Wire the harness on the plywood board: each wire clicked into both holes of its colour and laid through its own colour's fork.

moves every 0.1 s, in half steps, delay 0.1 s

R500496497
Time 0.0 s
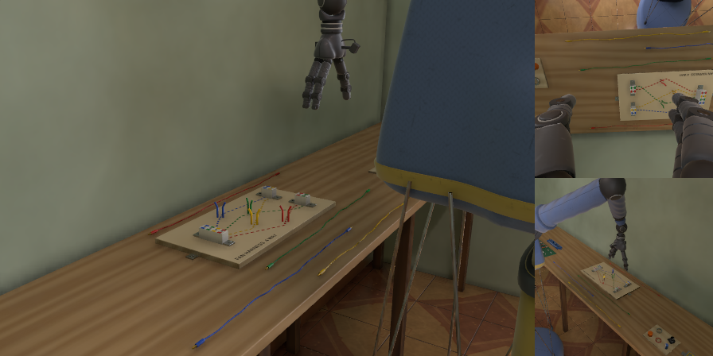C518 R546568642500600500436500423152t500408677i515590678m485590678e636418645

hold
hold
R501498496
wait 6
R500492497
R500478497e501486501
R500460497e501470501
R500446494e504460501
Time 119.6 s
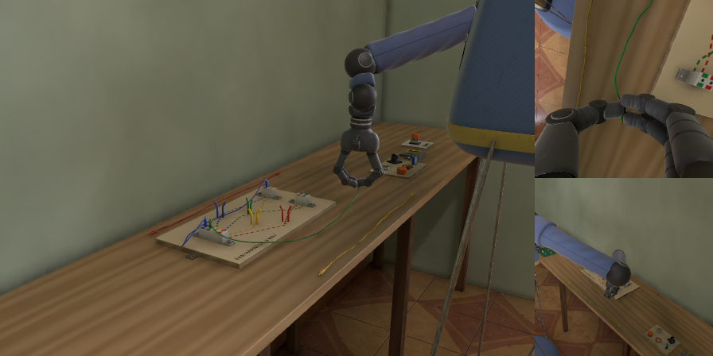C518 R568630638497600502406497535000t500488658i515504659m485510660e668510667

R507366505509504510500e544442501
R508364503511504512500e550442499
R508366503511504512500e548444497
R507366505511504512500
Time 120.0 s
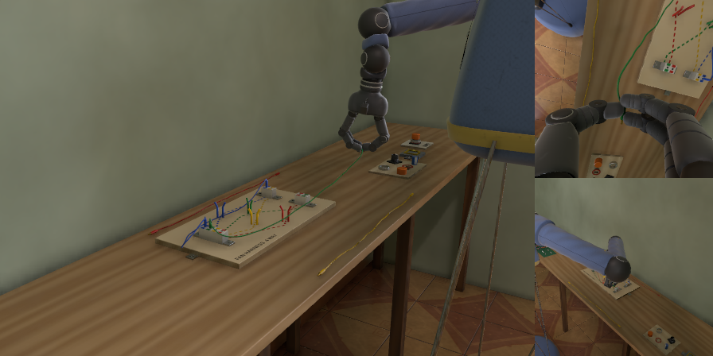C518 R570602639489599509408487536000t500488658i515504659m485510660e677497667

R502370511512504513500
R485384535512504513500
R464406559512504513500
R443448583512502513500
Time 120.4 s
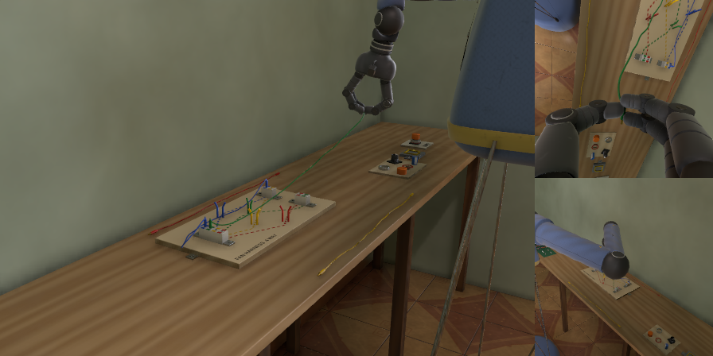C518 R569576644480596518411474537000t500488658i515504659m485510660e685488667

R430488596513502515500
R424514602513504515500e496506501
R424522602512504513500
R426524600510504515500
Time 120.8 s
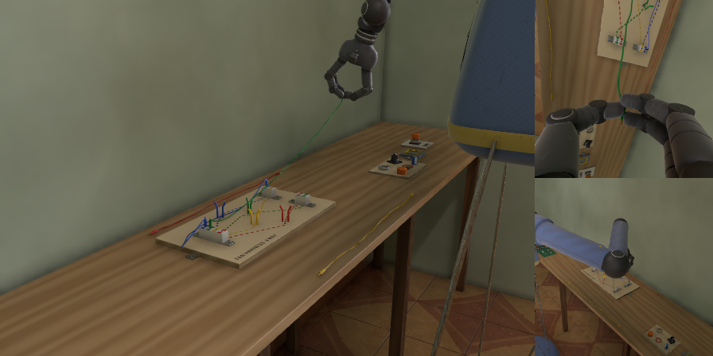C518 R556571664471592526415463536000t500488658i515504659m485510660e683487667

R426526600510502515500
R430534602511502512500
R437546598508502509500
R461568583504502504500e474528501
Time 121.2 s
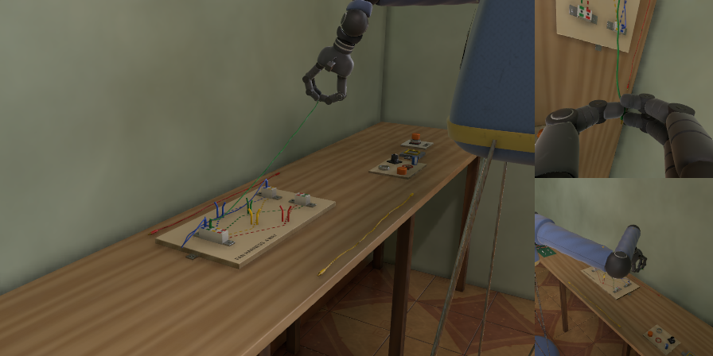C518 R540577685465588532419454536000t500488658i515504659m485510660e678492668

R488588564499502499500e479528500
R507602547498502494500e483532499
R516608534495500494500e485532498
R516608524492500497500e485530498
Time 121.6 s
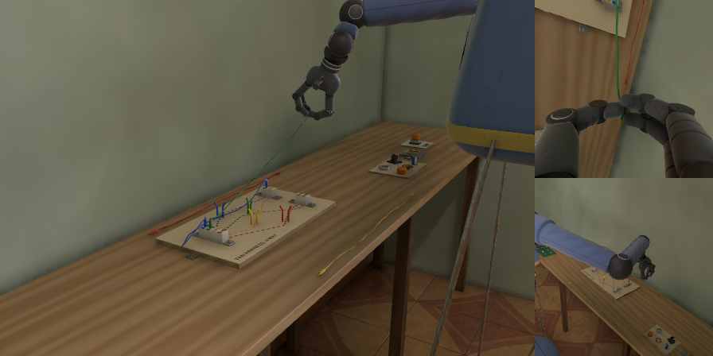C518 R536595701467589532418456537000t500488658i515504659m485510660e672498669

R513604518489502496500e482534497
R512602513487502498500
R508600509486500499500
R504598504489500499500
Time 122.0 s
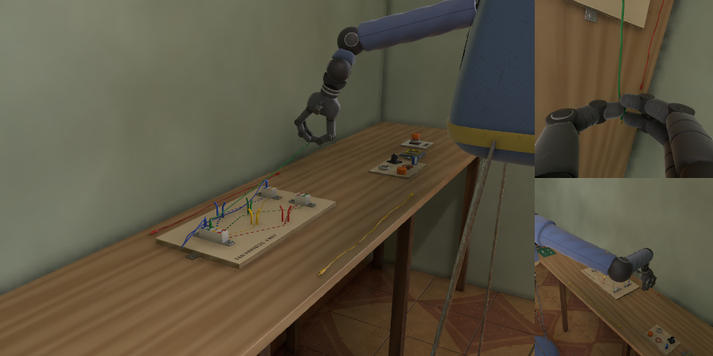C518 R538617705469592525417462541000t500488658i515504659m485510660e668504668

R503596500494500500500
R500592497497500500500
R500586494495500497500e462540493
R494572487488500484500e422536497
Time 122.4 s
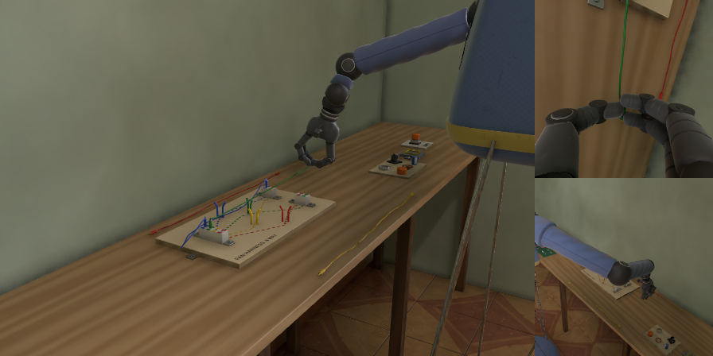C518 R539638706470594519417465543000t500488658i515504659m485510660e662513667

R486550481482500471500
R479530473478500460500
R479518473477500459500
R487504479485500471500
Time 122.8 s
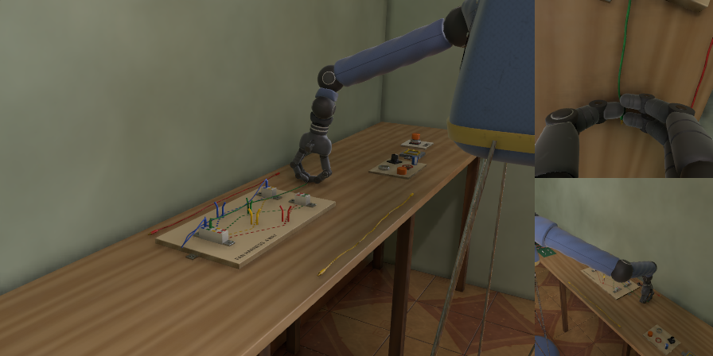C518 R537651703487599507413485546000t500488658i515504659m485510660e642520666

R497500487
hold
hold
hold
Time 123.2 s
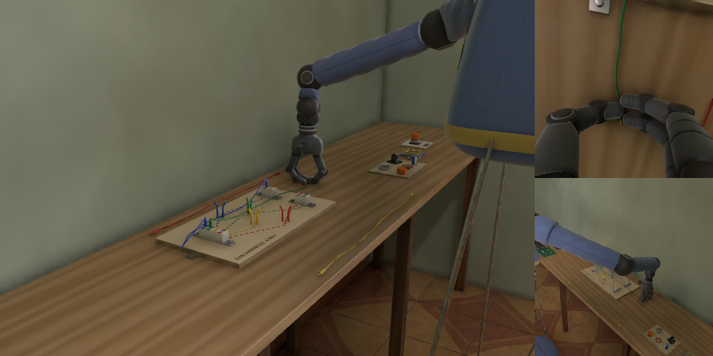C518 R535652700499600500412499547000t500489658i515504659m485510659e629521664

Rt500506497
Rt500501498i500503499m500500499
Rt500491500i500514501m500509500
Rt500486502i500520501m500514501
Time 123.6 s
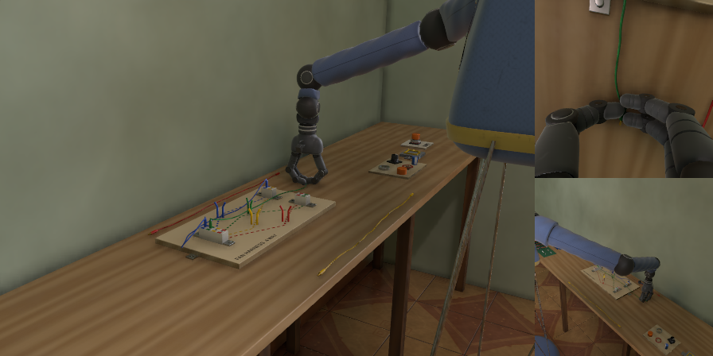C518 R535652700499600500412499547000t500489658i515504659m485510659e628521664

Rt500485503i500518501m500515501
Rt500487503i500514501m500513501
Rt500490502m500509501
Ri500501501
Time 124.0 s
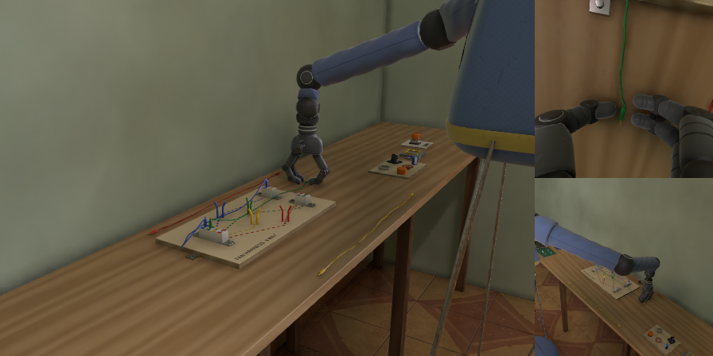C518 R535652700499600500412499547026t500476658i515524660m485524659e628521664

R502496496
R502478496
R502464496t500504499i500499499m500499499
R500468497t500510497i500497498m500495498
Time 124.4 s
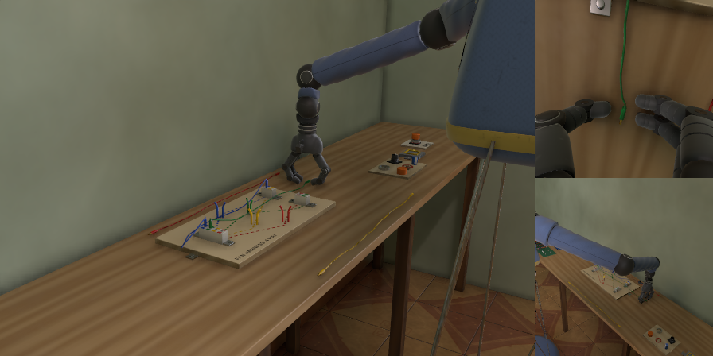C518 R535651700500600500412500547035t500469659i515525660m485529660e629521665

Rt500512496i500496498m500493498
Rt500499500i500500501m500501500
Rt500499500i500498500m500500501
Rt500495502i500502501
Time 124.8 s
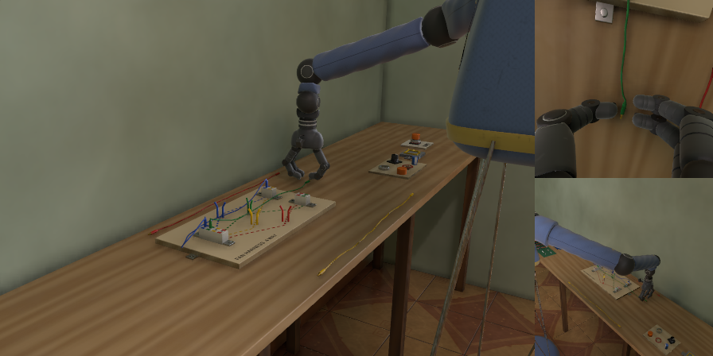C518 R535647700499600500412499547022t500479656i515523659m485524658e630519665

Rm500499501
hold
R501494499
hold
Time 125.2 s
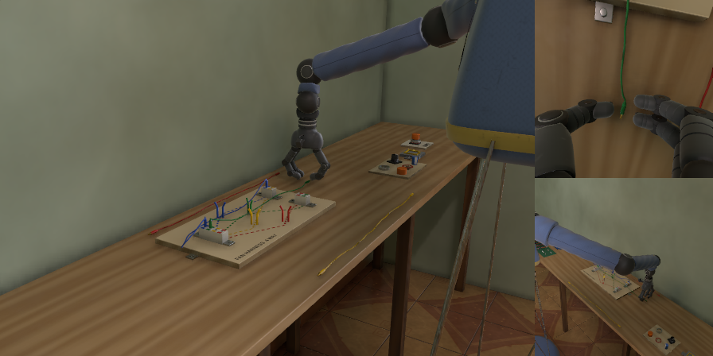C518 R535647700500600500412500547028t500474658i515524660m485525660e630519665

hold
R500490497
R500464497
R504434496
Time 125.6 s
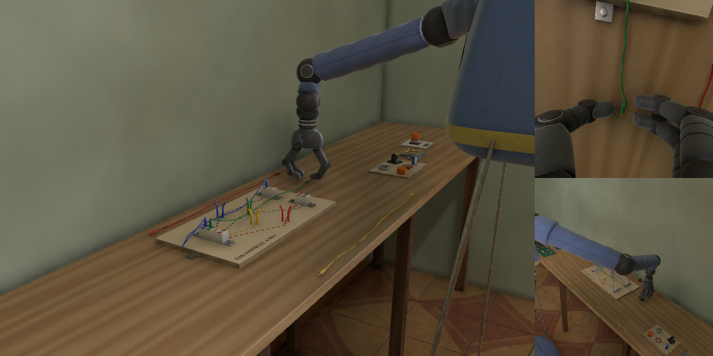C518 R535647700500600500412500547028t500474658i515524660m485525660e630519665

R528422489e532464515
R558432478e559462515
R590454471499498499500
R611478463499496499500
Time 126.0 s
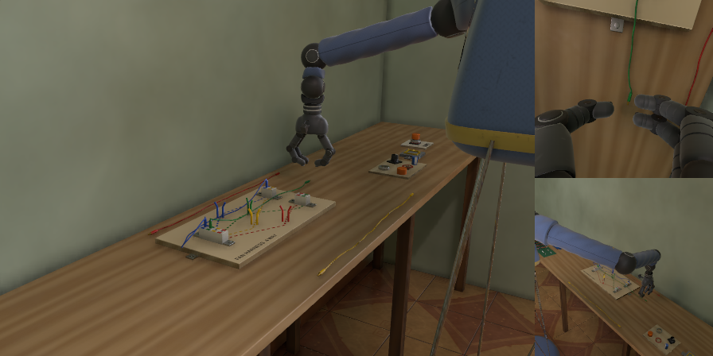C518 R541633698499600501412499547028t500474658i515524660m485525660e640511668

R621492459499494499500
R624494459497492500500
R624492459497492500500
R623492458499492499500
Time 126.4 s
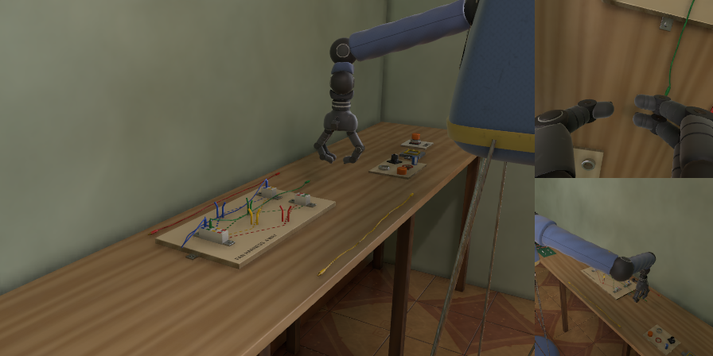C518 R565630691500600501410499543028t500474658i515524660m485525660e664506668

R621492459499492499500e606458484
R624492459497494500500e605454479
R624490459497494500500e605454474
R620490461500494500500e595450472
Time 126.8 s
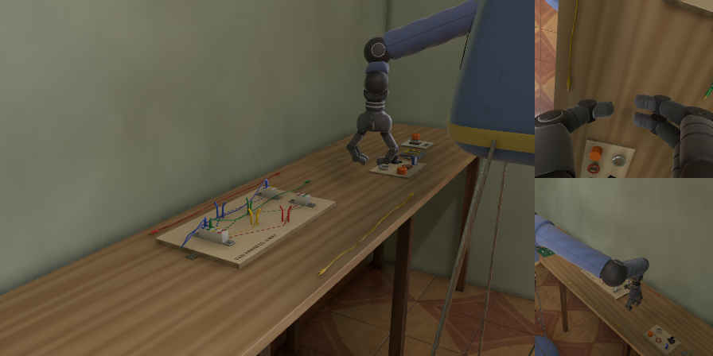C518 R590629683500600501408500538028t500474658i515524660m485525660e687497665

R611492463500494500500
R601492466
R575494473497498500500
R548494482
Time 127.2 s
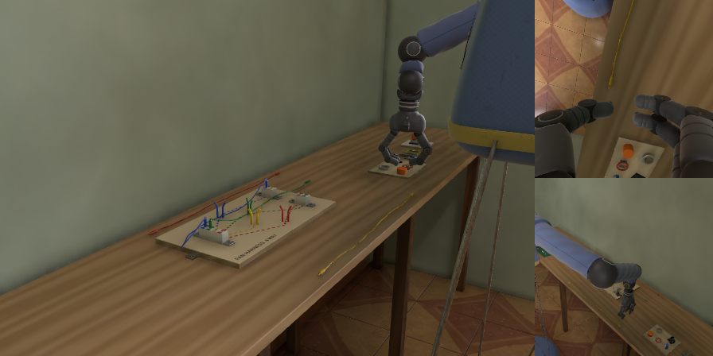C518 R614628676500600501406499535028t500474658i515524660m485525660e706487658

R522498489
R507498496
hold
hold
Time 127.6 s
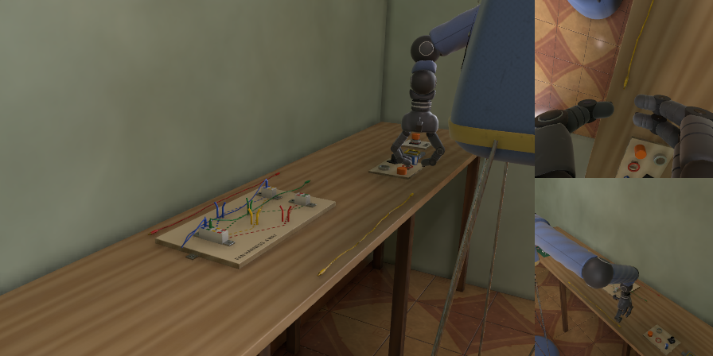C518 R621628673500600500406500534028t500474658i515524660m485525660e711484656

R492524485
R485554474500502500500
R481574466500504500500
R481574469500506500500
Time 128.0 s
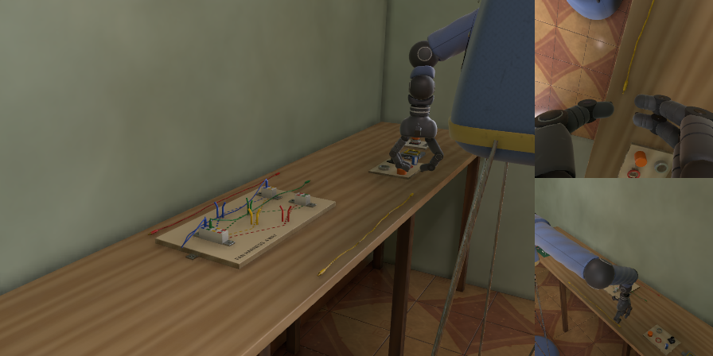C518 R619633671500600500406500535028t500474658i515524660m485525660e708487657

R487564477
R494550484
R499540493
R500536497
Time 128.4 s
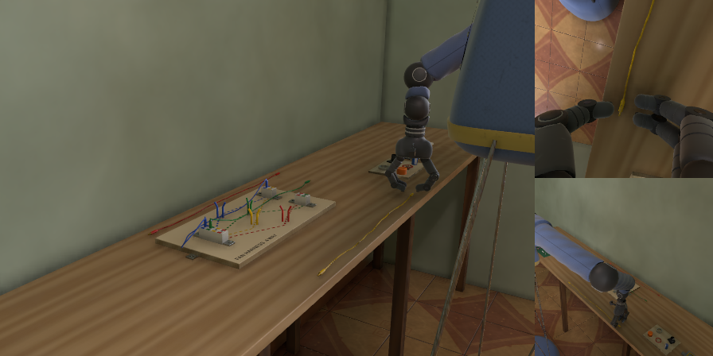C518 R616648667500600499407501537028t500474658i515524660m485525660e702494660

R501522499
hold
Rt500500501
Ri500501502m500500502
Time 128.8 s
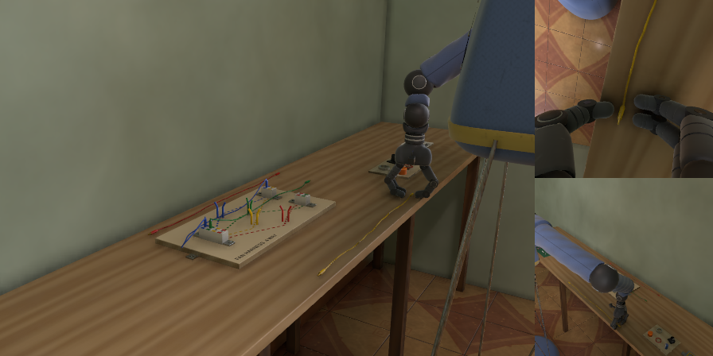C518 R616652667500600500407500537028t500474658i515524659m485524659e700497660

Rt500504501i500497501m500497501
R500504497i500496501
R502502496t500504501m500496501
R502502496t500503501i500496501m500496501
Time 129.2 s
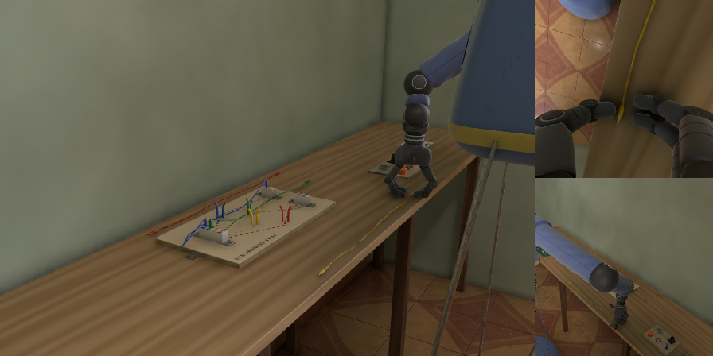C518 R616652667500600500407500537022t500477658i515521659m485522659e700497660

Ri500496501m500496501
Rt500503501i500496501m500496501
Ri500496501m500496501
Rt500503500i500495500m500496500
